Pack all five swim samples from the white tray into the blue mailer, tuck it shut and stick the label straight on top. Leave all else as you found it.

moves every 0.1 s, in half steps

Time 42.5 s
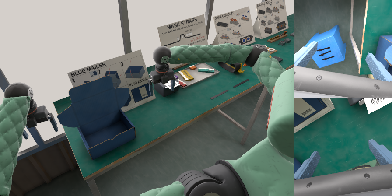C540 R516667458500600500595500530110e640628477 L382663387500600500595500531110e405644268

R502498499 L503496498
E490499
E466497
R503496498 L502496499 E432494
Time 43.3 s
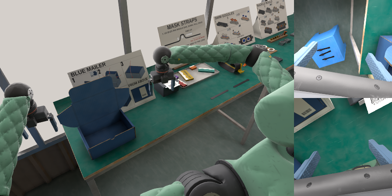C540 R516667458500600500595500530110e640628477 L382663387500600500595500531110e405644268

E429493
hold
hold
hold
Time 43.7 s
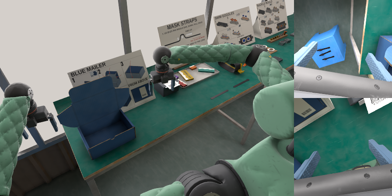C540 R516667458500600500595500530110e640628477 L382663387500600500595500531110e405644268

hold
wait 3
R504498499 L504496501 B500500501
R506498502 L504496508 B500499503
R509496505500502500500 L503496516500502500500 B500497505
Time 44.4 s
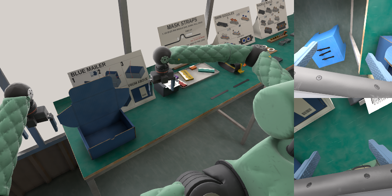C540 R516667458500600500595500531110e640628478 L382663387500600500595500531110e405644268

R512496508500504500500 L503496522500504500500 B499496507
R516496509500504500500 L505494529500504500500 B499496510
R516498509500506500500 L506494534502506501500 B499495512
R517498512500506500500 L505496540502506501500 B499493514
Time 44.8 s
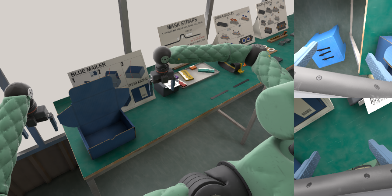C540 R516667458500600500595500530110e640628479 L382663388500600500595500530110e406639268

R522498516500506500500 L507496547500506500500 B498492517
R527496518501508503500 L508494554499508502500 B498491519
R527496519502508501500 L507494556499508502500 B499491520
R529496520500508500500 L508496561502508501500 B499490521
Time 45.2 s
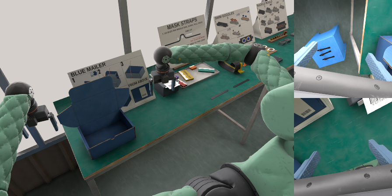C540 R516667458500600500595500530110e640628482 L382663388500600499595500531110e410632267

R528498522500510500500 L506498565500510500500 B498489523
R530498522500510500500 L508498567500510500500e489462567 B498489524
R532496521500510500500 L510494566502510501500 B498489524
R531496523500510500500 L510498569502510501500 B498489524
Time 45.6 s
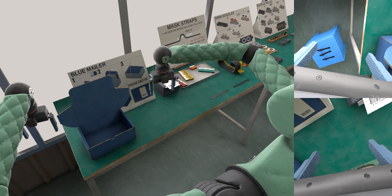C540 R517667458500600500595500530110e639629486 L382663388500600500595500530110e415624267

R531498524500510500500 L509494571502510501500 B498489524
R531496523500510500500 L509494570500510500500 B498489525
R531496523500510500500 L509496568500510500500 B498488525
R529496521500508500500 L509496567500508500500 B498489523
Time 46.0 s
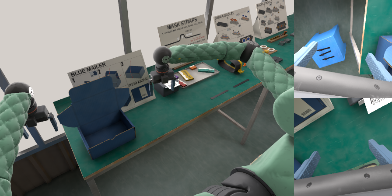C540 R516667458500600500595500530110e637629491 L382663388500600500595500530110e421616267

R531496523500508500500 L508496565502508501500 B498489523
R530498520500508500500 L509496562502510501500 B498490522
R526496519500508500500 L507496556502508501500e492486568 B499490521
R524496518500508500500 L507494555500508500500e492490567 B499491519
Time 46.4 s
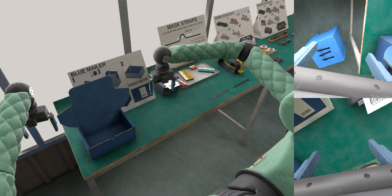C540 R516667458500600500595500530110e636630495 L382663388500600500595500531110e427611269

R522498517500508500500 L506496548500506500500 B499492517
R520498514500506500500 L505496542500506500500 B498493515
R517496510500504500500 L506496536502506501500 B499494514
R516496509500504500500 L506496529 B499495511
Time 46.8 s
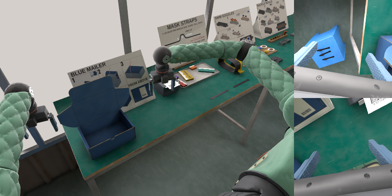C540 R516667458500600500595500531110e635630497 L382663388500600500595500530110e430609270

R513496510500504500500 L505496524500502500500 B499496509
R510498507 L502496517500502500500 B499497506
R506496502502502501500 L503494510 B500498504
hold
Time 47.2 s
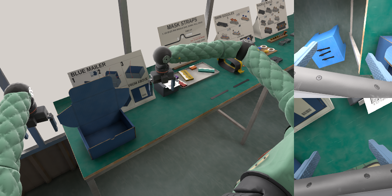C540 R516667458500600500595500530110e634630499 L382663388500600500595500531110e432608270

L504496501
R503498500
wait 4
R503496500
Re490512497 Le498510519
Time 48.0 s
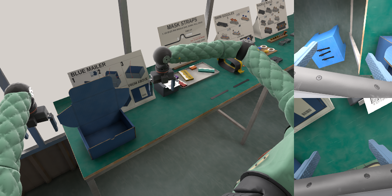C540 R516667458500600500595500530110e634630499 L382663388500600500595500531110e432608270

L503494500
Re490518497 Le498518519
Re488518496 Le498520519
Re488524496 Le500528520
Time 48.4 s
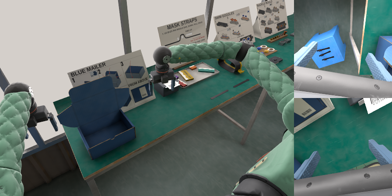C540 R516667458500600500595500530110e634632498 L382663388500600500595500531110e433611270

Re488524496 Le500526520
R503494500e488526496 Le500526520
Re488526496 Le500526520
Re486526495 Le501528521
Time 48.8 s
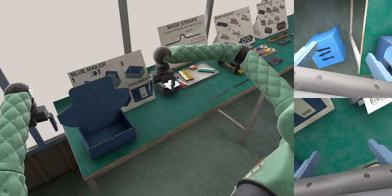C540 R516667458500600500595500530110e634636498 L382663388500600501595500531110e433616271

Re486526495 Le501530521
Re486526495 Le500530523
Re486526495 Le500528523
Re486528495 Le501528521
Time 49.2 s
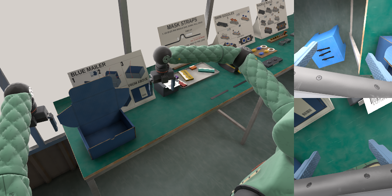C540 R516666458500600500595500530110e633640497 L382663388500600500595500531110e434622272

Re486528495 Le503528522
Re486528495 Le502530524
R503498500e486528495 Le502530524
Re486528495 Le502530524
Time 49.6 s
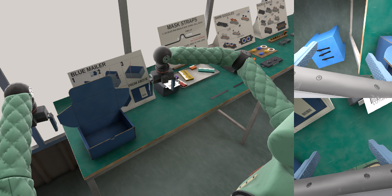C540 R516667458500600500595500530110e632645496 L382663388500600501595500531110e435628273

Re486526495 Le502528524
R503498500e486524495 L503498500e500526523
Re488520496 Le501520521
R503498500e488516496 Le500516520
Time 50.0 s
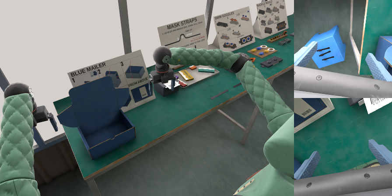C540 R516667458500600500595500530110e631648495 L382663388500600500595500531110e436632275

Re490514497
hold
hold
hold
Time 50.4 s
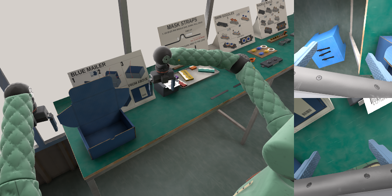C540 R516666458500600500595500530110e631649495 L382663388500600500595500531110e436634275

R517502521500500500497e520484500 L510490503507514498490e504490508
R531502544500500500492e551458496 L516482505512528497479e508480499
R552500570e576448496 L522472507515534497500e506486499
R562500586500500500494e580472501 L522472507515536494469
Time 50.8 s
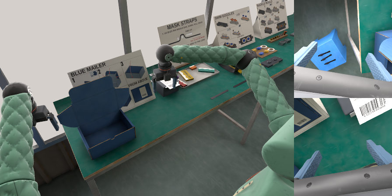C540 R522667466500600500595500530102e642641494 L385660389503600507599496515110e438631273

R566500594500498500500e569506508 L519478507515536494500
R565500596500498500495e563524510 L518480509515536494460
R567494597e559524508 L518478509516536495468e502492504
R567490593500500500494e555520507 L519474507515534497480e505486506
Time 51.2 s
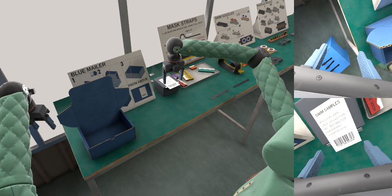C540 R535667486500600500595500531091e657643496 L388657391510598516599492488068e438632271

R570490592500498500500e552520505 L522470504515534497500
R569496591e550522504 L521476506515534494489
R569506591e549522502 L519478507515536494500
R569510591 L520478510515536494493
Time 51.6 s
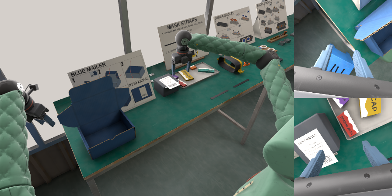C540 R549667505500600500595500532085e670646496 L392652392519595523592491463047e438632270

R573516592500498500500 L521474509515536494500
R571516585 L520474510515534494500
R562516573 L520474510515536494500e500490526
R545510553 L520476510514536495500e503486525
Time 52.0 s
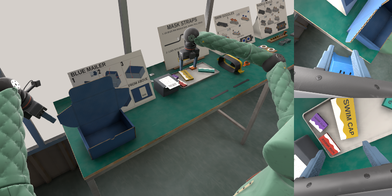C540 R563671523500600499594500533085e681652496 L396647394529592527580492440040e437632272

R525506530 L518474509516536495500e498490532
L518476509516534495500e494504531
L518476509515534494500
L519478507514534495500
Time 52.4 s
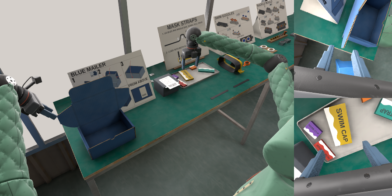C540 R565672527500600500594500533085e683652496 L399643396540587528561498421040e437631275

L514484505510522497500
hold
hold
hold
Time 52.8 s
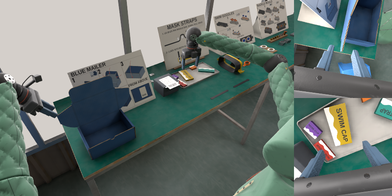C540 R565672526500600500594500533085e683652496 L400641397543586528553500415040e437632277

hold
hold
R504496501 L506494499
R506496499
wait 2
